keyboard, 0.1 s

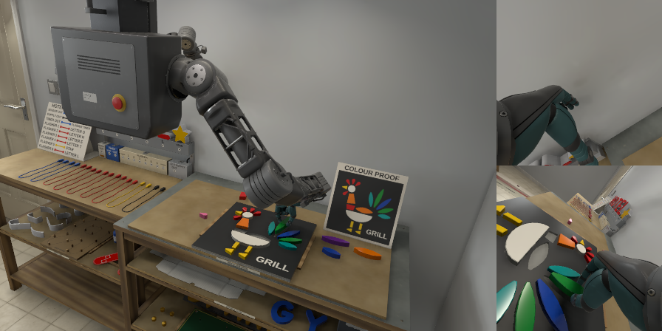R 189 683 1097, 4 100 7, -80 -1 60, 7, tips 15 32 124, 16 65 125, 6 44 63, -10 42 56. L -186 256 1507, 0 100 0, -41 0 -91, 96, tips 15 12 123, 21 -106 124, 4 -106 125, -13 -107 122. Base. Camera 737, 3 38 92, 100 -7 0

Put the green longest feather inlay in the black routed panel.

R> d1 f1 s2 e1 j1 x7
